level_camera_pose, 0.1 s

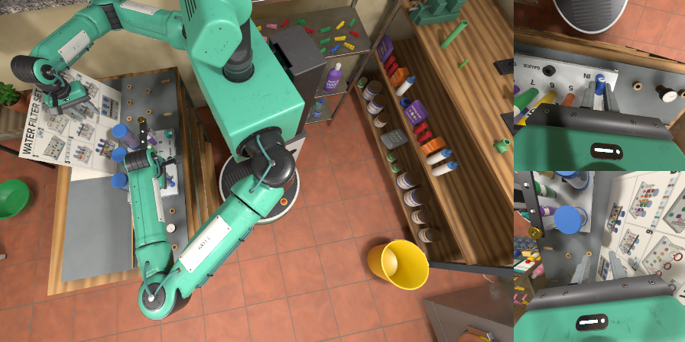R -616 709 459, 0 100 0, -89 0 -45, 37. L -356 846 242, 0 100 0, 18 0 -98, 16. Base. Camera 1836, -1 95 31, 100 1 0
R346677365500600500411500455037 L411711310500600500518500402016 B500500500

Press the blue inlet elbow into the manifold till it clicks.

L411711310500600500518500402007
